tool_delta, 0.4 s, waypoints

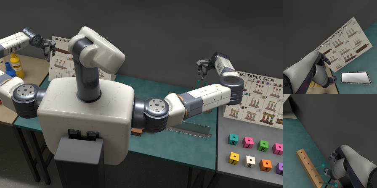R 416 1008 1179, 0 100 0, -21 0 98, 17, tips 15 24 124, 15 70 125, 6 43 74, -10 40 66, -21 39 59. L -438 967 1222, 0 100 0, -24 0 -97, 27, tips 15 -18 124, 15 -76 126, 7 -44 74, -10 -40 66, -21 -39 59. Base. Camera 1281, 5 71 70, 100 -7 0

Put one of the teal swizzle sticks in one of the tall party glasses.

R501502540500500500501t500499500i500500500m500500500r500500500l500500499 L500500500500500500501t500500500i500499500m500500499r500500500l500500500 B500500500
